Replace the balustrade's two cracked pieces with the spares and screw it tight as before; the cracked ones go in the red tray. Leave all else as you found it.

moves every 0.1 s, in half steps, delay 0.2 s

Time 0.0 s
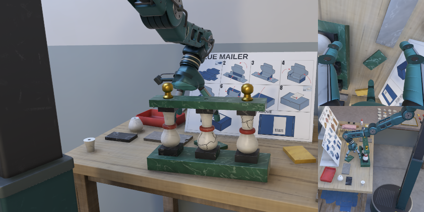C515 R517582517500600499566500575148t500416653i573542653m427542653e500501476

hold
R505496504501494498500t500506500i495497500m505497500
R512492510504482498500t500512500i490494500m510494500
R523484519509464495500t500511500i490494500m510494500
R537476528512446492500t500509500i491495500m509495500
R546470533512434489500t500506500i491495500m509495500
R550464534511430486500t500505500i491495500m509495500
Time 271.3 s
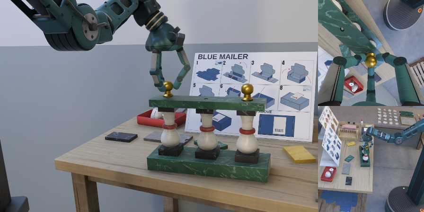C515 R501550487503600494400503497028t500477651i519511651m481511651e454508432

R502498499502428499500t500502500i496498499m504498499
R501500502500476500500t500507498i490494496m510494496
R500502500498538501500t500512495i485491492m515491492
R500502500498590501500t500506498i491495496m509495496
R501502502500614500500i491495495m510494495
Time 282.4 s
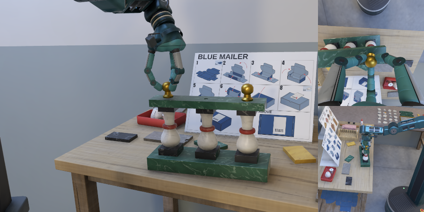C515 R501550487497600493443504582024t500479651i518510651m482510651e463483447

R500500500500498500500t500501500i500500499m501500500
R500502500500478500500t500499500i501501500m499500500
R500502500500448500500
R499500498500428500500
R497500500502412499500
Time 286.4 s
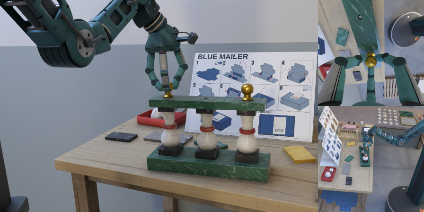C515 R501550487505600495406503467025t500479651i518510651m482510652e453513427

R502500499499608498500i487492493
R502500499499592498500
R502500499498582501500
R502500499498562501500t500505498i493496497m508495497
R500500497498530501500t500501500i499500500m501500500
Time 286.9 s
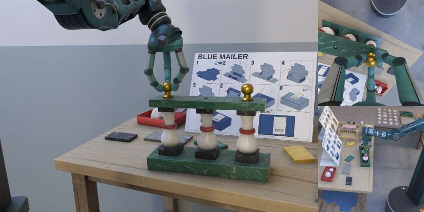C515 R501550487500600494418503557024t500479651i518510651m482510651e459494442

R500500500500492500500t500499500i501500500m499500500
R500500500500456500500t500499500
R499500498500432500500
R499500498500416500500
R497502500500400500500
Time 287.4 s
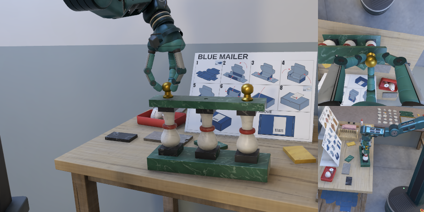C515 R501550487498600494436504577028t500478652i519511652m481511652e461489444

R499502498502388499500
R499500498502384499500
R499498498502382499500
R499498498502382499500
R502500499502406499500t500499500
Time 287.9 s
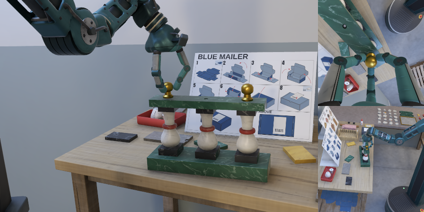C515 R501550487504600494401503487028t500477651i519511651m481511652e453510430

R503500500502450499500t500504499i494496498m507496498
R500500500500508500500t500509496i488493494m513493494
R500502500498568501500t500511496i485492493m515491493
R501502502498604501500m515492492
R501500502500616500500
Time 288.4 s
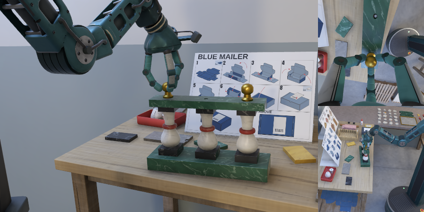C515 R501550486507600498426504433025t500478651i518510651m482511652e453516422

R501500502500618500500
R501502502498618501500
R502500499497610500500
R502500499497592500500
R502500499498580501500
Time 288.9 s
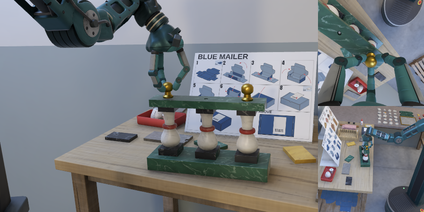C515 R501550487502600494402503519024t500479651i518510651m482510651e456503436

R502500499498566501500t500506498i491495496m509495496
R500500497498536501500t500502499i498499499m502499499
R502500499498502501500t500499500i501500500m499500500
R500500500500464500500
R499500498500436500500
